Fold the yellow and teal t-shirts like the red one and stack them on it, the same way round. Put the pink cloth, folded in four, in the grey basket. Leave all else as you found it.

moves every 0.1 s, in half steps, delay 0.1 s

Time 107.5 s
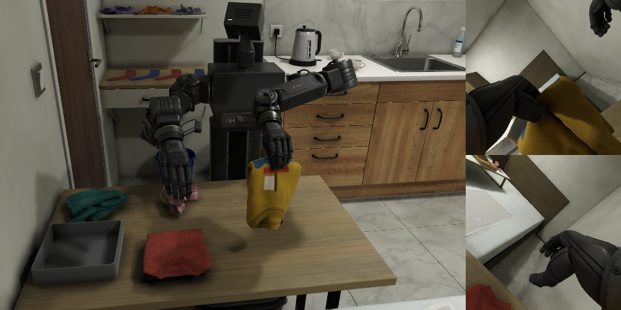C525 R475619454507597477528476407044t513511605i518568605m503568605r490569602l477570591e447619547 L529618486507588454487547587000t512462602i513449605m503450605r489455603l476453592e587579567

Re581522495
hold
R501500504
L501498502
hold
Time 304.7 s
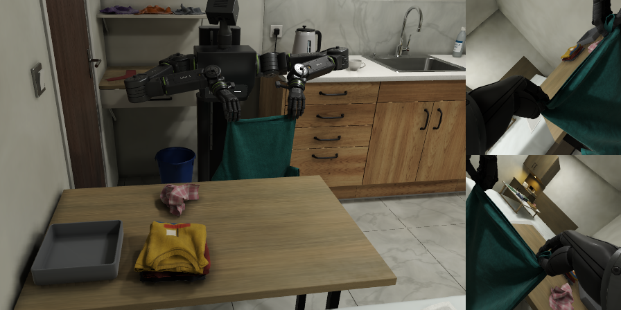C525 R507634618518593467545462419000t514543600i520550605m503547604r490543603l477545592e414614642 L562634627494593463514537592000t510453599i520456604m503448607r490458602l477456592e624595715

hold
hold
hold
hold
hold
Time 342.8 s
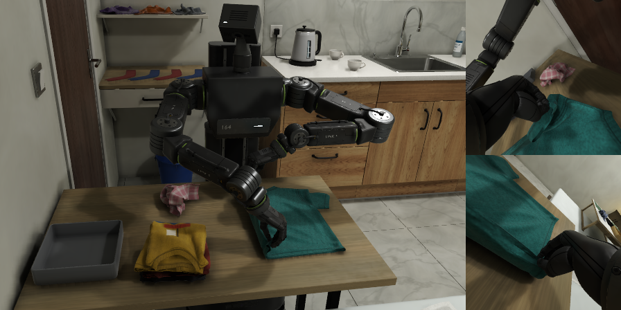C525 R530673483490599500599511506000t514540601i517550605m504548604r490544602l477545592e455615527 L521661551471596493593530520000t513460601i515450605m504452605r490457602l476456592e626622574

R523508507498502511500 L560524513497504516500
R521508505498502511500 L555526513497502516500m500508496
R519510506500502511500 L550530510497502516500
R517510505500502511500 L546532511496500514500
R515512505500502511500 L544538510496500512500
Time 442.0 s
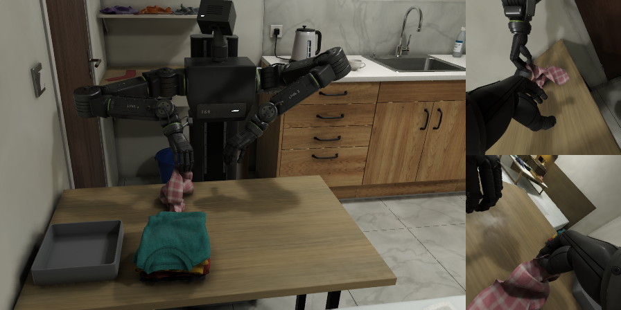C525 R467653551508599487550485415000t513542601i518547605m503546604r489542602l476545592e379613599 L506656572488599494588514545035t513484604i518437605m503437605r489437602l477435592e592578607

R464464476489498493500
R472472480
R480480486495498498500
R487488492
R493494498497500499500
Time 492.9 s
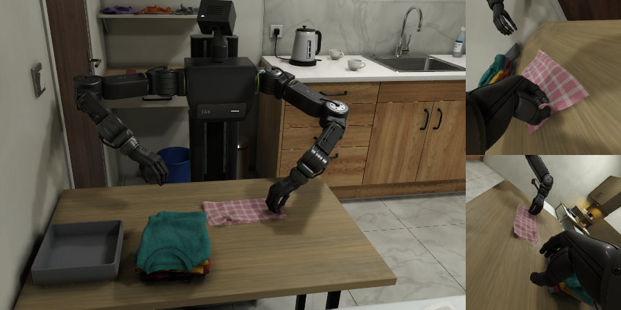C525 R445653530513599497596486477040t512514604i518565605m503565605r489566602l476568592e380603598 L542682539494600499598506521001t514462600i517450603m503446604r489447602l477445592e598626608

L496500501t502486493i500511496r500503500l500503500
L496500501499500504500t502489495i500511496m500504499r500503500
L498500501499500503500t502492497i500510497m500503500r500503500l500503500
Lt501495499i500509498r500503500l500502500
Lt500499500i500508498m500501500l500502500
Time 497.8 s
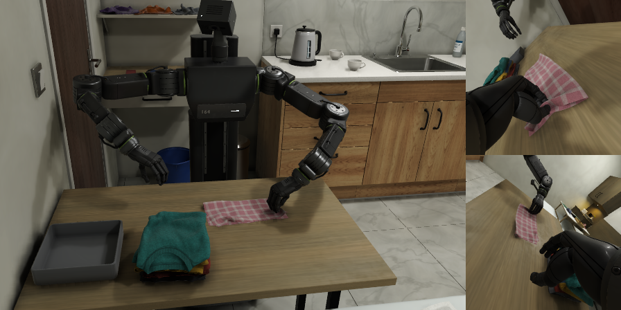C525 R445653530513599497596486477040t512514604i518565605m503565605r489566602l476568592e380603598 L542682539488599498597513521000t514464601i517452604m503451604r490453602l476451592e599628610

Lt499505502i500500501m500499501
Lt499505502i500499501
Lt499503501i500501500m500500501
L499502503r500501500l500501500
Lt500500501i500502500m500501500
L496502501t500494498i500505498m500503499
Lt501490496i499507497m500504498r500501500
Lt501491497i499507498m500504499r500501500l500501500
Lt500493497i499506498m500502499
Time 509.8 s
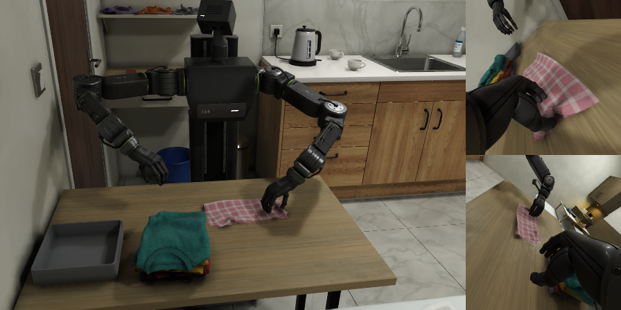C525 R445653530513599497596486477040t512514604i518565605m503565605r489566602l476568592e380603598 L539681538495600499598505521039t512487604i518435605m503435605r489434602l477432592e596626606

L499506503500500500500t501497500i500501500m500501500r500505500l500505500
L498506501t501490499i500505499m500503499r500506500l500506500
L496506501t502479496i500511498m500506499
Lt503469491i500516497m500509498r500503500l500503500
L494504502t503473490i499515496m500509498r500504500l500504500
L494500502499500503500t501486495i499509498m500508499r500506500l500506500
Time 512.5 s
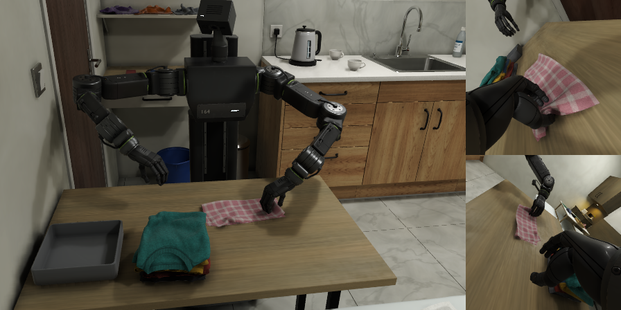C525 R445653530513599497596486477040t512514604i518565605m503565605r489566602l476568592e380603598 L537681537493600498597507521023t512480604i518445605m503444605r489444602l476443592e595627606

L496506501498500507500t503474491i499513496m500506498
L496502501498500507500m500505498r500504500l500504500
L496500501498500507500t502483492i500510497m500505499r500504500l500504500
Lt502483492i500512496m500505499r500505500l500505500
L496500501t502483491i500513495m500505499r500504500
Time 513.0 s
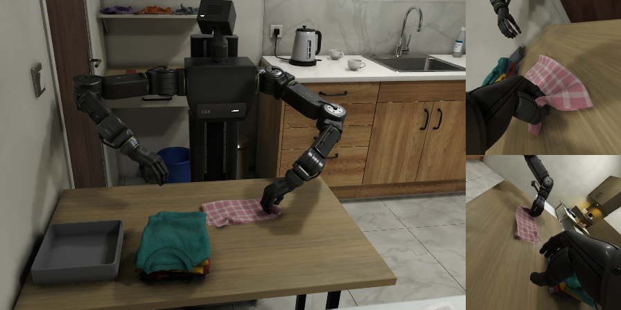C525 R445653530513599497596486477040t512514604i518565605m503565605r489566602l476568592e380603598 L536682537488599498597512521000t514463600i517452604m503451603r489450602l476448592e595628607

L496500499t502482491i499514495m500505499r500504500l501504500
L496500501r500504500
Lt502481490i498515494m501505499l500503500
Lt503480489i499516493r500503500
Lt503480489i499517493m500505498l500502500
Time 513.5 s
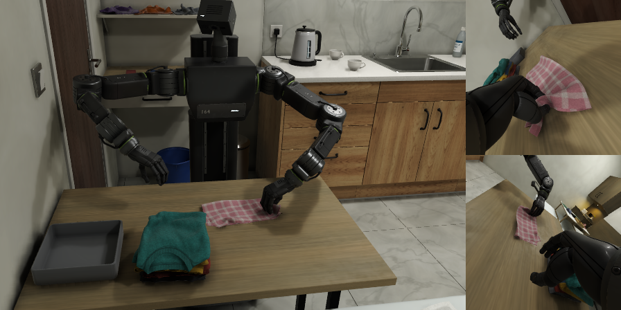C525 R445653530513599497596486477040t512514604i518565605m503565605r489566602l476568592e380603598 L536682537487599497597513521000t513462601i517452605m504454603r489455603l477453592e595629606

Lm500505498l500502500
Lr500501499
Lt501479489i493514494m500506498r500501499l500502500
Lr500501500
Li492514494r500501500
Lt501478488i492516493m501506497r500502500l500501500
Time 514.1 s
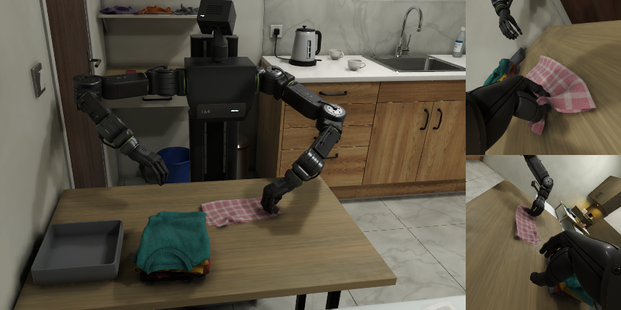C525 R445653530513599497596486477040t512514604i518565605m503565605r489566602l476568592e380603598 L536682537487599497597513521000t516462601i524454605m503455604r489457602l477456592e595629606

hold
Li495518492l500501500
Lt502478487
hold
Li496519491
hold
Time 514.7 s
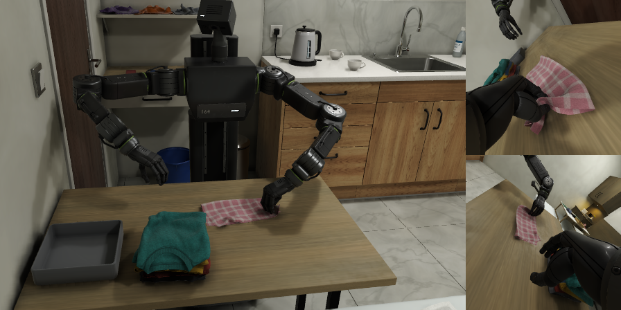C525 R445653530513599497596486477040t512514604i518565605m503565605r489566602l476568592e380603598 L536682537487599497597513521000t514461602i520453606m504455604r489459602l477458592e595629607

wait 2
L500500500
L500498500
L500494500
L498488501
L498480501m500507497
L496474499
L494472500e499480492
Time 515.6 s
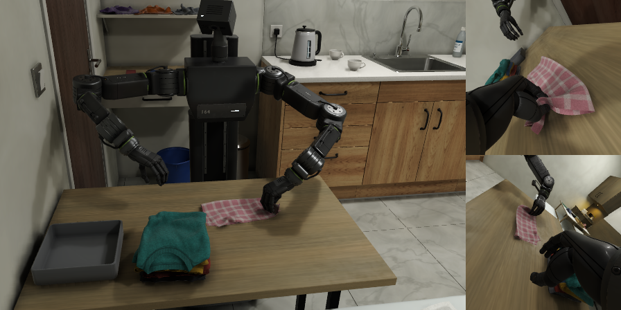C525 R445653530513599497596486477040t512514604i518565605m503565605r489566602l476568592e380603598 L535680537488599497597513521000t514461602i520453606m503455604r489459602l477458592e595628606

L491470499r500501500l500501500e500478494
L489468500t503477487e497484492
L487466500e498486494
L485466501499498503500
L485466499i497520491
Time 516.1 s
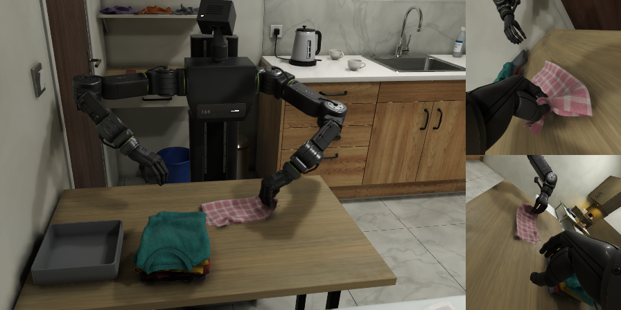C525 R445653530513599497596486477040t512514604i518565605m503565605r489566602l476568592e380603598 L533674536488599497597513521000t514461602i519453606m502455604r489460602l477459592e595625605

L483468500499498504500
L482470498
L480472498499498504500
L480474498
L478476499499498504500
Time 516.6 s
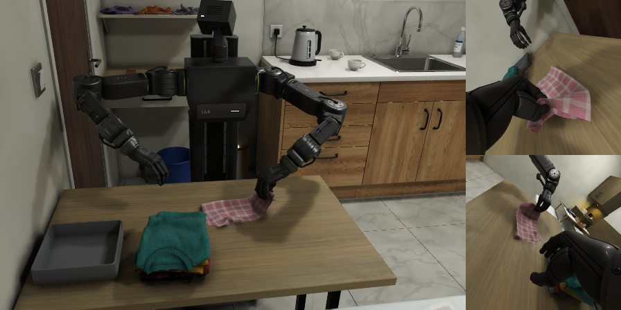C525 R445653530513599497596486477040t512514604i518565605m503565605r489566602l476568592e380603598 L530668536485599497596515522000t513461602i517453606m502455604r489460602l477459592e595623604

L478478499
L476478498499498504500
L473478497
L471478495498500505500
L469480496
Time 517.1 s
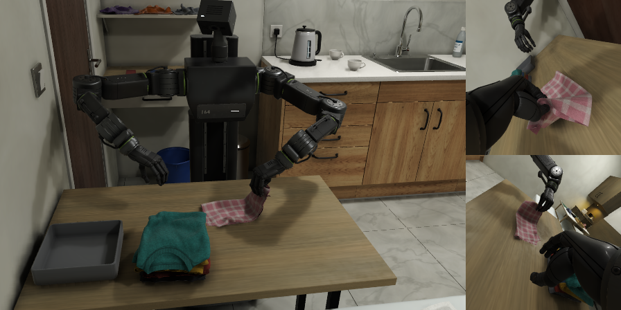C525 R445653530513599497596486477040t512514604i518565605m503565605r489566602l476568592e380603598 L525664535483599496596517523000t513461602i517453606m502455604r489460602l477459592e594622603

L469484496498500505500
L469486496
L469490496499498504500
L469492496499498504500e485492488
L469496496499498504500e483496487
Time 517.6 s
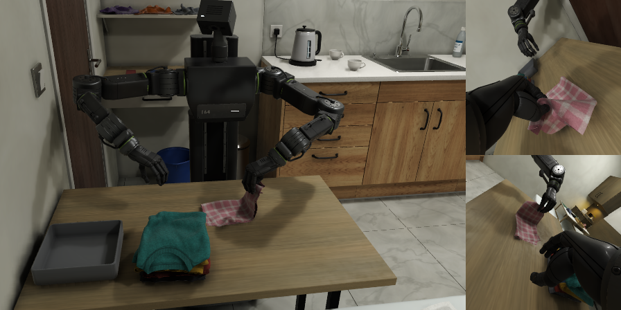C525 R445653530513599497596486477040t512514604i518565605m503565605r489566602l476568592e380603598 L518661534481598495595520523000t513461602i517453606m502455604r489460602l477459592e591621600

L470498498498498505500
L471500497
L473502497498496505500
L476502498
L480500498
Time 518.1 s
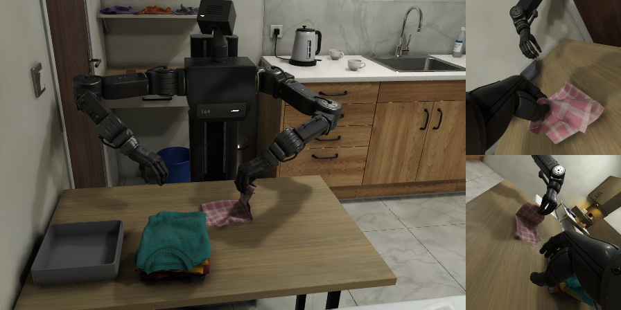C525 R445653530513599497596486477040t512514604i518565605m503565605r489566602l476568592e380603598 L512661532478597494594523525000t513461602i517453606m502455604r489460602l477459592e588621599

L485500501
L492500501
hold
hold
hold
L501498502
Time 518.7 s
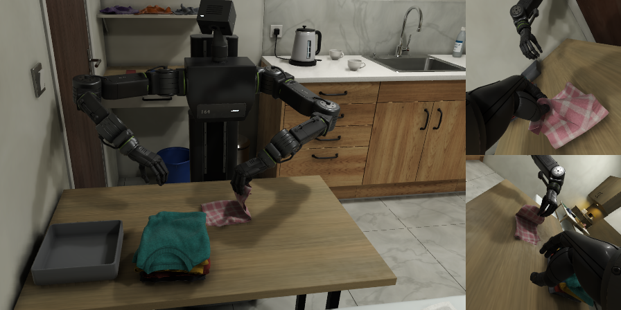C525 R445653530513599497596486477040t512514604i518565605m503565605r489566602l476568592e380603598 L510662532477597494594524525000t513461602i517453606m502455604r489460602l477459592e587622598

hold
L498498501
L496500501
L492502501501500497500
L487504500
L482506498502500493500
L478508497502500493500
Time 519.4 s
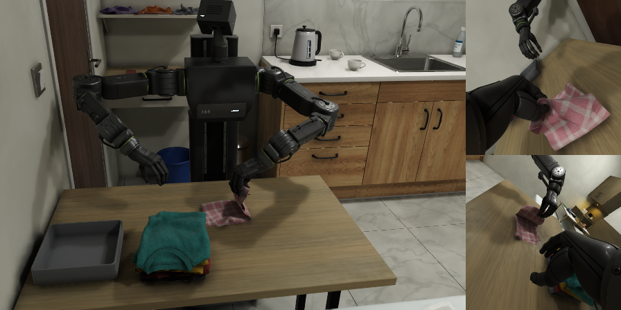C525 R445653530513599497596486477040t512514604i518565605m503565605r489566602l476568592e380603598 L508662532478597494594523525000t513461602i517453606m502455604r489460602l477459592e585622597

L473510497501498491500
L471512497501498491500
L473516495502498489500
L473518497502500489500
L475518496502500489500
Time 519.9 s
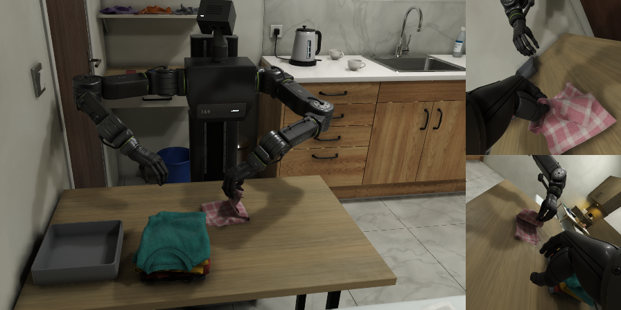C525 R445653530513599497596486477040t512514604i518565605m503565605r489566602l476568592e380603598 L503665531485599496595516526000t513461602i517453606m502455604r489460602l477459592e581621594

L475520496502500489500
L475522496504498486500
L477526495504498486500
L478528497504498486500
L482528498504498486500
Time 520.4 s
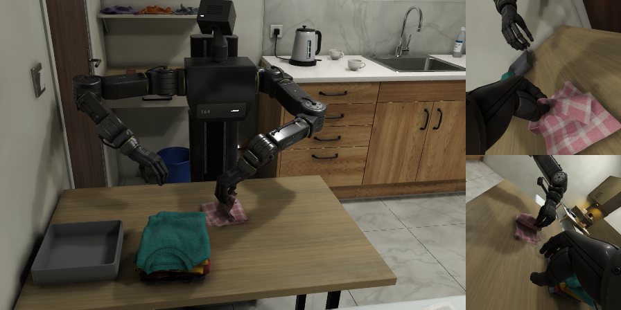C525 R445653530513599497596486477040t512514604i518565605m503565605r489566602l476568592e380603598 L499670529493600498596507527000t513461602i517453606m502455604r489460602l477459592e573620590

L482528498504500486500e462494488
L485528499504500486500
L487528500504500486500
L490528501504500486500r500501500
L492524501502500489500
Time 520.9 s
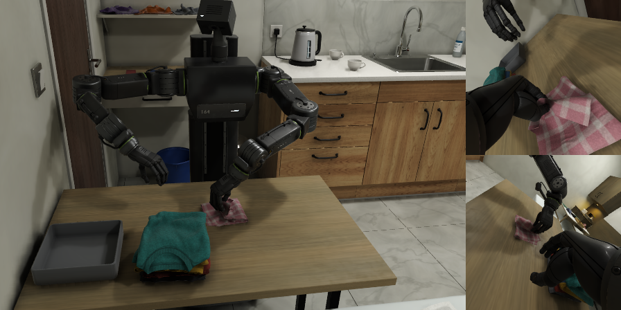C525 R445653530513599497596486477040t512514604i518565605m503565605r489566602l476568592e380603598 L496676529503600501596497527000t513461602i517453606m502455604r489460602l477459592e566619588

L494520502501500491500
L496514501500500494500i499521490
L498510501501500496500
hold
hold
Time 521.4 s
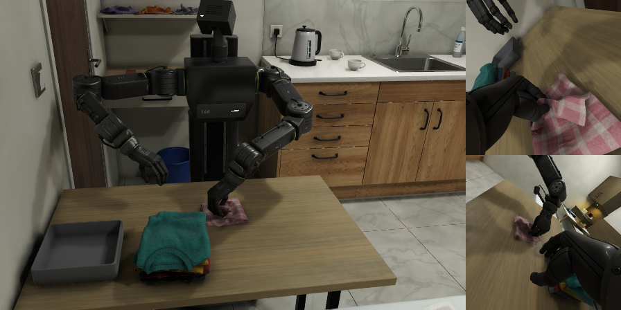C525 R445653530513599497596486477040t512514604i518565605m503565605r489566602l476568592e380603598 L494679528508600502596491527000t513461602i517453606m502455604r489461602l477459592e562620587

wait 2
Lt503479488i499520491r500499500
L499498503t502490496i499512495m501502499r500495500l500496500
L499498503499500503500t500506502i500501499m501496501r500491500l499492500
L498498501498500505500t500509503i500499499r500491500l501494500
L498498501498500507500t500515503i500495499m501492501r500490500l500492500
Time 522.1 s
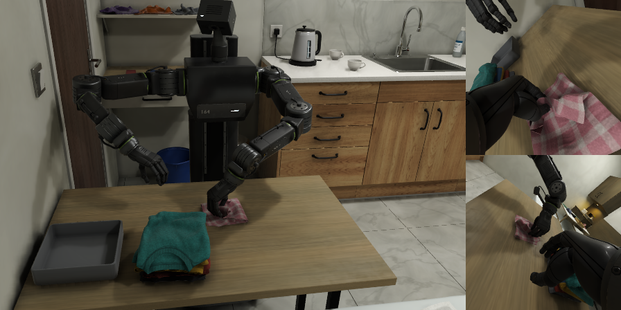C525 R445653530513599497596486477040t512514604i518565605m503565605r489566602l476568592e380603598 L494679528508600502596491527000t513462602i517452606m503454605r489457602l477455592e561620587

L498496501496500508500t500510502i500497499m500497501r500496500l500496500
L498496501497500510500t500509500i500493500m500494500r500493500l500493500
L499496503497500510500t500501500i500498500m500499500r500498500l500496500
L501498502499500509500t500505499i500494500m500494499r500493500l500493500
L501498502499500509500t500501500i500498500m500498500r500498500l500497500
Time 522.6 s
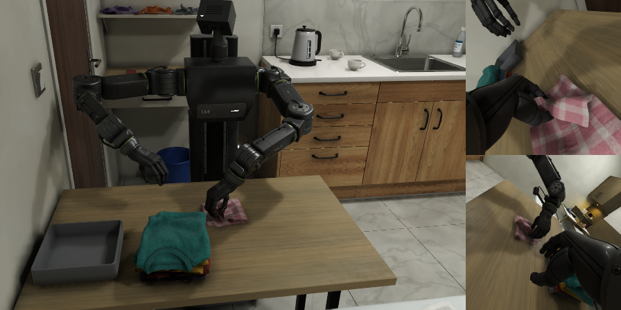C525 R445653530514599497596486477040t512514604i518565605m503565605r489566602l476568592e380603598 L493679528503600501596497527017t513476605i517446605m503446605r489446602l477446592e563621587

L500498500496500508500t500506500i500494500m500493500r500493500l500493500
L498496501496500508500t500502500i500498500m500498500r500498500l500497500
L498496501497500510500t500506500i500494500m500494500r500493500l500493500
L498496501497500510500t500502500i500498500m500499500r500499500l500498500
L501496502497500510500t500507500i500493500m500494500r500494500l500494500
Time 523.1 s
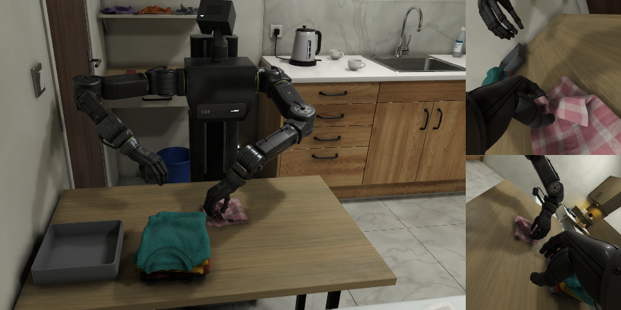C525 R445653530514599497596486477040t512514604i518565605m503565605r489566602l476568592e380603598 L493679528498600499596502527027t512480605i517441605m503441605r489440602l477439592e564623588

L501496502497500510500t500502500i500498500m500498500r500499500l500499500
L501496502499500509500t500507500i500494500m500493500r500493500l500494500
L498496501498500507500i500496500
L498496501498500505500
hold
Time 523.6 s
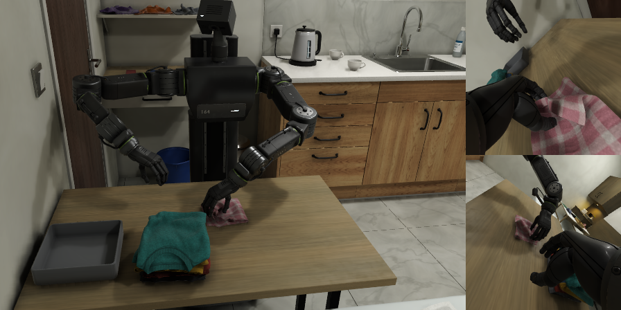C525 R445653530513599497596486477040t512514604i518565605m503565605r489566602l476568592e380603598 L492678527492600498596509527042t512488605i517434605m503433605r489433602l477431592e566625589

hold
hold
hold
hold
hold
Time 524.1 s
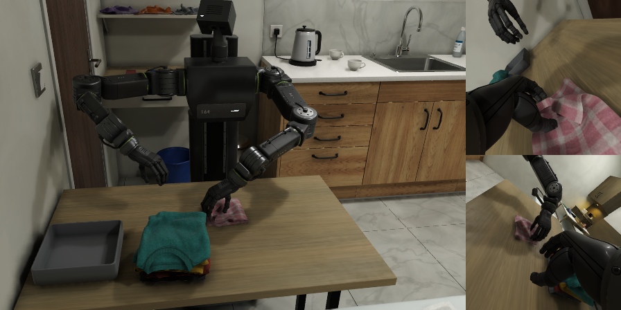C525 R445653530513599497596486477040t512514604i518565605m503565605r489566602l476568592e380603598 L492678527490599497596510527045t512490605i518432605m503432605r489431602l477430592e566625589

hold
hold
hold
hold
hold
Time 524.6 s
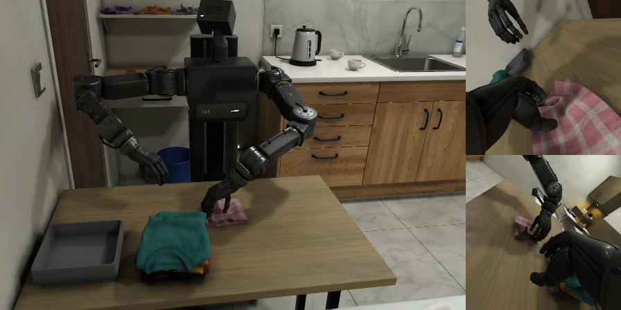C525 R445653530513599497596486477040t512514604i518565605m503565605r489566602l476568592e380603598 L492678527490599497596510527045t512490605i518432605m503432605r489431602l477430592e566625589

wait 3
L499498503t500499500i500501500m500501500r500501500l500501500
L496500501
L492500501t500497500i500502500m500503500r500503500
L487500500t501494500i500502500m500501500r500506500l500505500
L483500500t500498500i500502500m500502500r500502500l500500499
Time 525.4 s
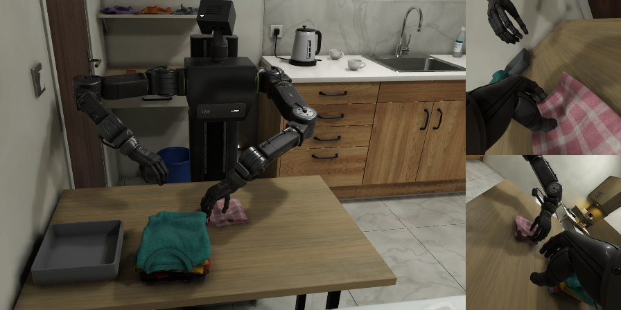C525 R445653530513599497596486477040t512514604i518565605m503565605r489566602l476568592e380603598 L491678527490599497596510527043t512488605i517433605m503433605r489432602l477431592e565625589

L481500500t500495500i500503500m500502500r500505500l500505499
L478500499t501488498i500507499m500505499r500505500l500505500
L478500499t500497500i500504500m500504500r500502500l500503500
L478500499t500494499i500504500m500503500r500504500l500504500
L478500499t499503501i500500501r500501500l500501500
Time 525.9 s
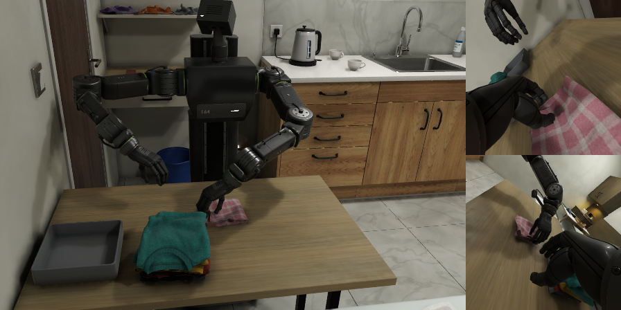C525 R445653530513599497596486477040t512514604i518565605m503565605r489566602l476568592e380603598 L487679527490600497596510527027t513478604i517440605m503438605r489439602l477438592e562626588

L478502499t500499500i500501500r500503500l500503500
L480502498t501489497i500506498m500503499
L481500500t500499500i500503500m500505500r500502500
L483496500t500496499i500502500m500501500r500503500l500503500
L484492501t499505502i500499501m500500501r500501500l500501500e481490494
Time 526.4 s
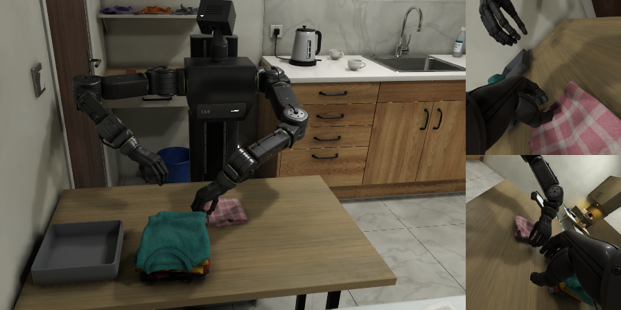C525 R445653530513599497596486477040t512514604i518565605m503565605r489566602l476568592e380603598 L483679526490600497596510527018t513473603i517444604m503441605r489442602l477441592e557626587

L486484503501500497500t500499500i500501500m500501500r500503500l500503500
L487478505t500496499i500503499r500503500l500503500
L494476508501500496500t500502500i501500500r500499500l500499500
L498478513i500499501r500497500l500497500
L506482517501500496500i500498501
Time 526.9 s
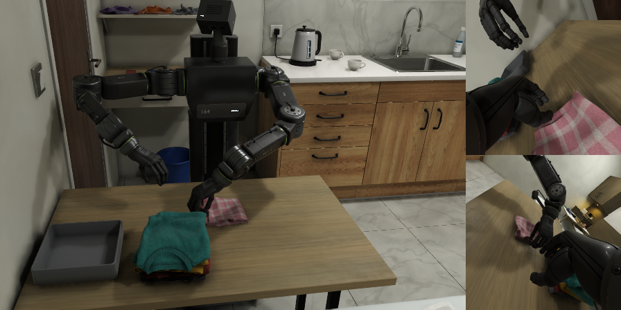C525 R445653530514599497596486477040t512514604i518565605m503565605r489566602l476568592e380603598 L480677526492600498596509527017t513473603i518445604m503443605r489446602l477444592e555623586

L510484522
L513484525502500495500
L514486529t500501500i500499500m500499500
L516488528502500495500
L516490528r500499500
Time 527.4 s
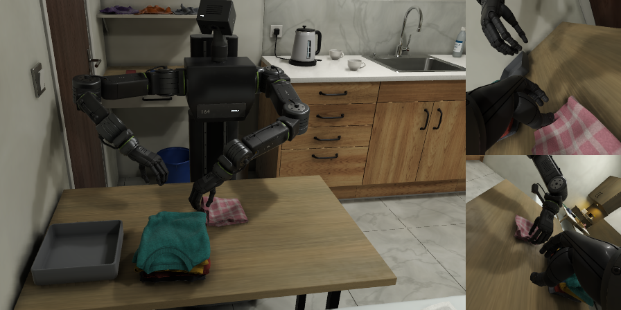C525 R445653530514599497596486477040t512514604i518565605m503565605r489566602l476568592e380603598 L482674530495600498596506527023t513478604i518443606m503443605r489442602l477441592e559620586

L516494528501500496500
L515496531t500501500l500499500
L516498533501498497500
L514498533501498497500
L514500533501498497500
